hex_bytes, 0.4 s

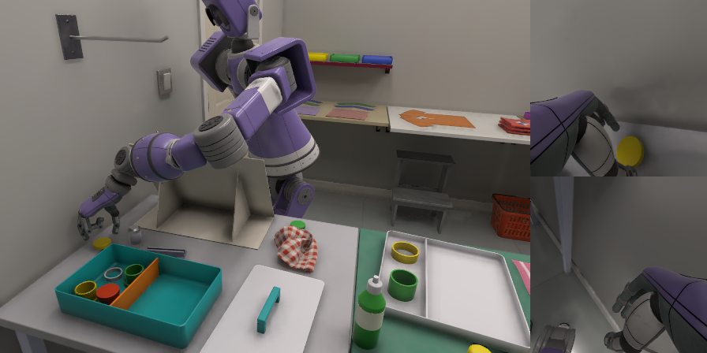R -224 704 1272, 40 91 4, -91 40 -8, 30, tips 15 24 124, 21 69 126, 4 69 125, -12 70 122. L -433 525 806, 0 100 0, 90 0 44, 36, tips 15 -11 124, 15 -82 125, 6 -43 74, -10 -40 66. Base. Camera 1388, 1 40 92, 100 -2 0

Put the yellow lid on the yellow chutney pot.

800800800800800800AFF8008008008008008008008008008008008008017FE918800800800A608008148008007F28008008008008008007F2800800800
